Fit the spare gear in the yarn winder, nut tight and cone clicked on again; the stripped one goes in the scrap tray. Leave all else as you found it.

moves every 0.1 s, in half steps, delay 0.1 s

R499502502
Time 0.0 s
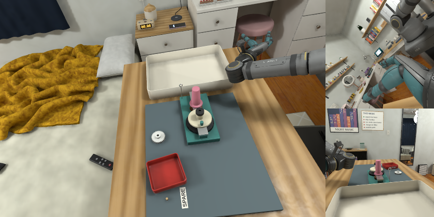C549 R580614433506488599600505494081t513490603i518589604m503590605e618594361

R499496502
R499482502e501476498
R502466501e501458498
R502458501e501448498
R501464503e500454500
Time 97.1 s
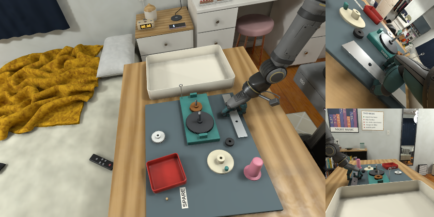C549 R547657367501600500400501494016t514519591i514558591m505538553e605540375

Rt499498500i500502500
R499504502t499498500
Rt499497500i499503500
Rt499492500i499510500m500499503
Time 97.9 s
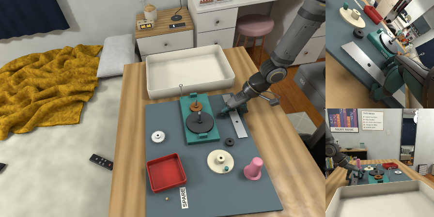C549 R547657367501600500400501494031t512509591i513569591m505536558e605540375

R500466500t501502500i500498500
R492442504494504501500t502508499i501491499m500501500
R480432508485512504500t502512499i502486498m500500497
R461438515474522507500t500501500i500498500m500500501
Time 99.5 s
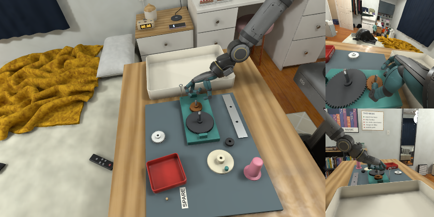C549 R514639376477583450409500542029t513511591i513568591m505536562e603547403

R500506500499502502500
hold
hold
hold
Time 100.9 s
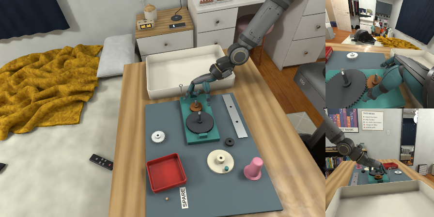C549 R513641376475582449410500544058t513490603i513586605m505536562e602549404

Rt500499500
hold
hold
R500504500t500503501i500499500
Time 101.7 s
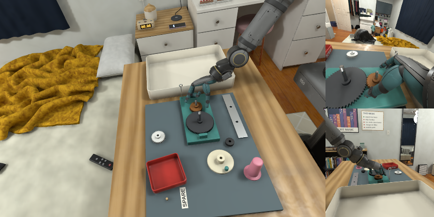C549 R514644376475582449410500544046t513499605i513579606m505536562e601550405

R500526500t500504500i500499499
Rt500507500i500498500
R500506500t500514500i500489500m500500498
Rt500501500i500499500m499500500
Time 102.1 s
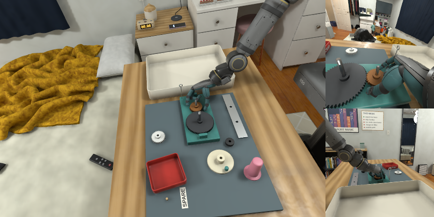C549 R513648376475582448410500544039t513504604i513574605m505536562e599553406

Ri500503500m500500501
Rt499494500i500507500m500500501
Rt499495500i500505500
Rt499496500
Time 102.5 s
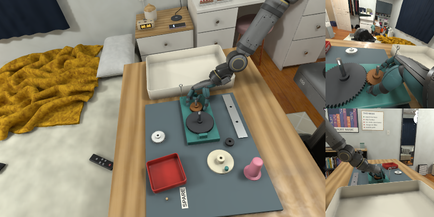C549 R513648376475582448410500544039t514504605i513576606m505536562e599553406

Rt498497500i500500499
Rt499501500i500498500
Rt499504500i500495500
Ri500494500
hold
Rt499503500i500495500
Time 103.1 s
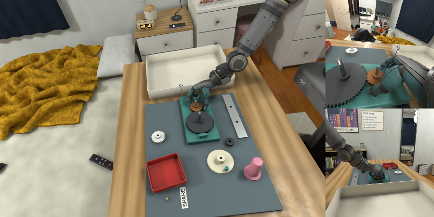C549 R514648376475582448410500544037t513504605i513571605m505536562e599553406

Rt499503500i500494500
Rt499503500
Rt499503500i500501500
Rt499504500i500501500
hold
Rt499504500
Rt499504500
Rt499504500
Rt499504500
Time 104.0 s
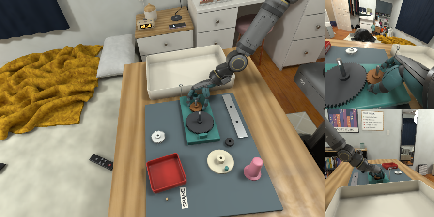C549 R514648376475582448410500544030t514510605i513569605m505536562e599553406

Rt499504500
Rt499505500i500494500
Rt500511499i501487499m500500497
Rt500516497i502482497
R497502501
R500486500t500518497i501483497m500500497
R500468500
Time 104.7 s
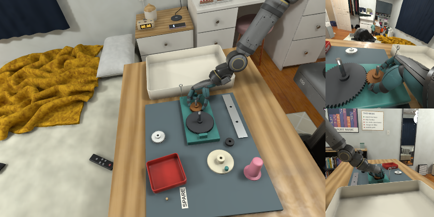C549 R513648376475582448410500544028t513511604i513566605m505536560e599553406

R500454500m500500497
R500450500
R499450502i502483497m500500497
R500454500
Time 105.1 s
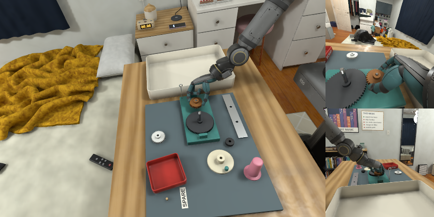C549 R513640376475582449410500544028t513511605i512566605m505537556e602549404

R500468500
Rm500501498
hold
hold
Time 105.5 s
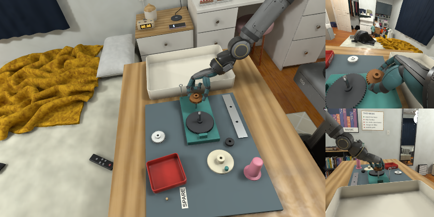C549 R514635376475582449410500544028t513511605i512566605m505537554e605545403

hold
R494474494
R489452481
R475450452
R462472421500502500500
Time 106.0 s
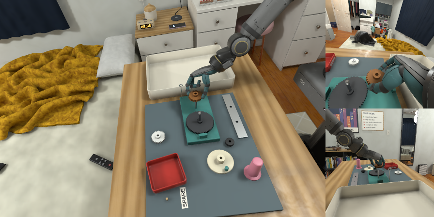C549 R512630375475582449410500544028t513511605i512566605m505538553e607544401

R450500399
R445520388500502500500
R445532388500502500500
R445536388500504500500
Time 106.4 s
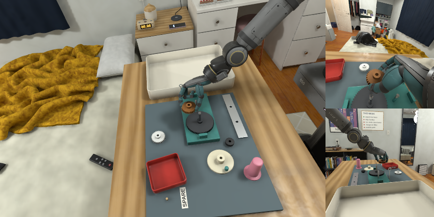C549 R504629358475582449411500545028t513511605i512566605m505538553e601543387

R445538388
R445538388
R446538391502502501500
R446536391
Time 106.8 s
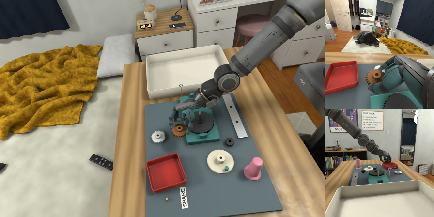C549 R495635339474582449411501546028t513511605i512566605m505538553e593552368

R446536391501504503500
R449534393
R458530409
R469524428
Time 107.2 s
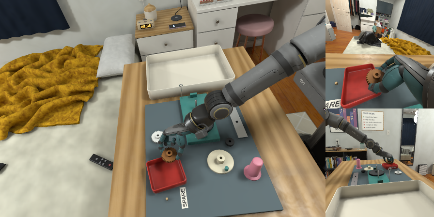C549 R485641320473582450412500547028t513511605i512566605m505538553e591567349

R482516459
R491510482
hold
hold
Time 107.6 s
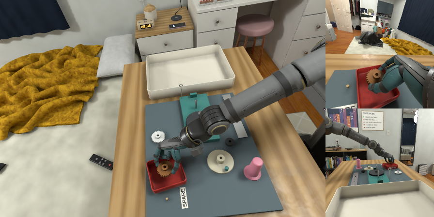C549 R482643313473582450412500548028t513511605i512566605m505538553e590578343

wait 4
R501500503
hold
hold
R501502503
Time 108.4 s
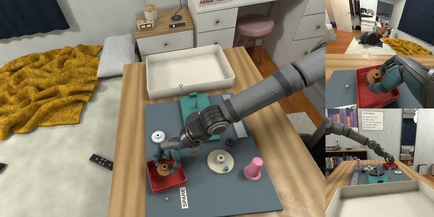C549 R482643313472582450412500548028t513511605i512566605m505538553e590578343

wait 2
R501514503
R502526501
R500536500
R500536500
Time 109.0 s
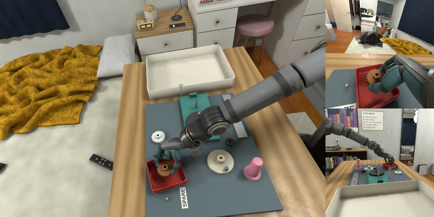C549 R482645313472582450412500548028t513511605i512566605m505538553e590579343

R499534502
R501532503
R501524503
hold
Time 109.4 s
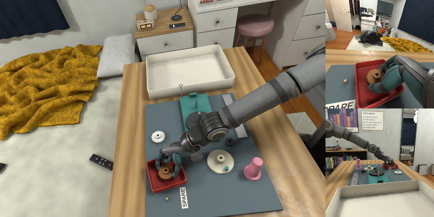C549 R482651313472582450412500548028t513511605i512566605m505538553e589583343

R500506500
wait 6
R500504500
hold
hold
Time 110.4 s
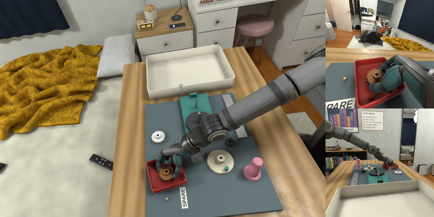C549 R482652313472582450412500548028t513511605i512566605m505538553e589584343

Rt501513498i502487498
Rt500504500i500496500
Rt500499500i500501500
Rt500499500i500501500
Rt500498500i500502500
Rt500498500i500502500
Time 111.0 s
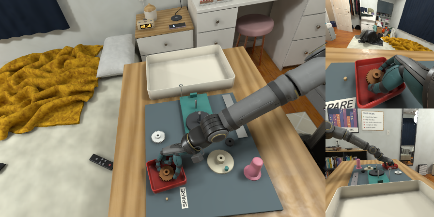C549 R482652313472582450412500548031t514509605i512569605m505538553e589584343

Rt499494500i499506500m500500501
Rt499493500i500508500m500499505
Rt498492500i500508500m500499506
Ri501506500m500499506
R499498502i500502500m500500505
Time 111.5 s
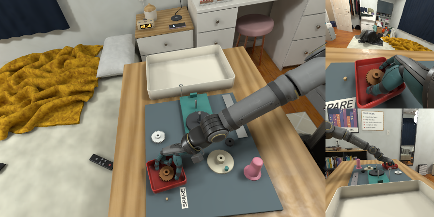C549 R482652313472582450412500548041t513503605i512576605m505536558e589584343

R500478500i500499500
R499456502500502500500t499499499i500497500
R497436508499508502500t500502500
R497434519498516503500t501503500
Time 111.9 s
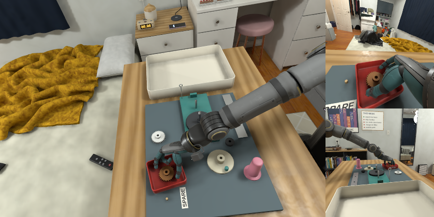C549 R482648313472582450412500548043t512500604i513576605m505537562e589582343

R494454544494528506500
R490478568493536507500
R487500588492542509500
R485508594492544509500t500501500
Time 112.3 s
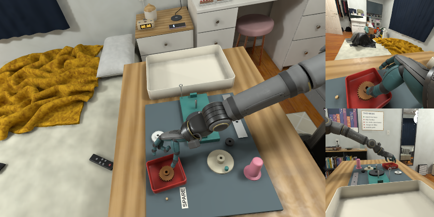C549 R481641321462579453421499562041t513503605i513575605m505537562e593577340

R484510595492544509500
R485510594492544509500
R486512589492542509500
R486514585493542510500
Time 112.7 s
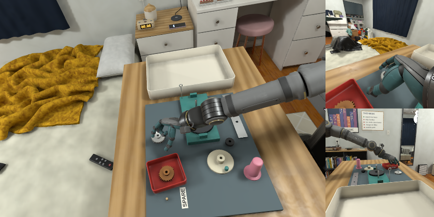C549 R478642337447575460440499580040t513504605i513575605m505537562e594582337

R488524564494536508500
R492530540496528507500
R497526519498516503500
R499516509
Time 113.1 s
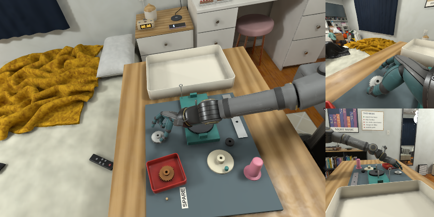C549 R476645347436571470457500590040t513504605i513575605m505537562e593591336

hold
hold
hold
R502518501
R501534503
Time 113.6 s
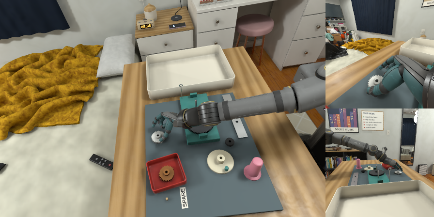C549 R476646348436571471459500591040t513504605i513575605m505537562e593594336

R501544503
R501540503
R502528501
hold
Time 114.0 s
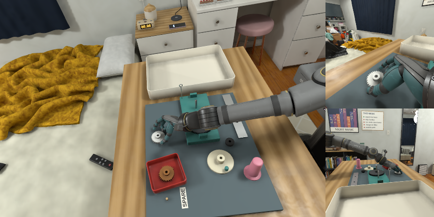C549 R476652348436571471459500591040t513504605i513575605m505537562e593598336

hold
R499504502
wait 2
Rt499502500i500497500
Rt499504500i500495500
hold
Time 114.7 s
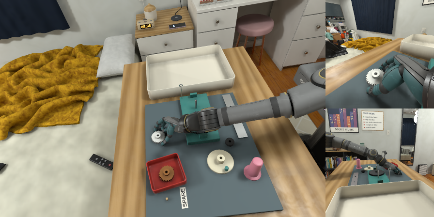C549 R476654348436571471459500591040t513504605i513575605m505537562e593599337

Ri500495500
Rt499504500i500495500
Rt499504500i500495500
Ri500495500
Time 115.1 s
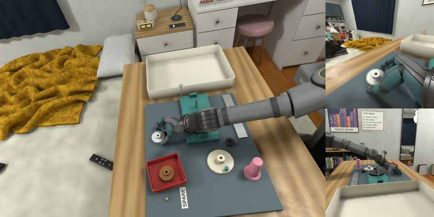C549 R476654348436571471459500591034t513506604i513569605m505537562e593599337

Rt500504500i500495500
Rt500505500i500495500
Rt499503500i500497500
Rt500509500i501491499m500500499
Rt500515498i501485497m500500497
R499498502t500517498i501483497
R499474504500496500500t500519498i501483497m500500497
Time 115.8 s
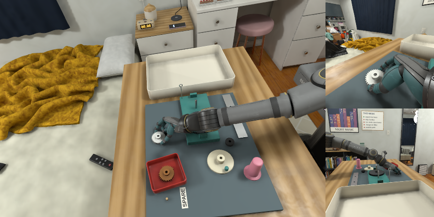C549 R476654348436571471459500591030t514509605i513565605m505537560e593599337

R507446512500488500500m500500497
R529430532500476500500
R558436554498466499500m500500497
R582450568499458497500
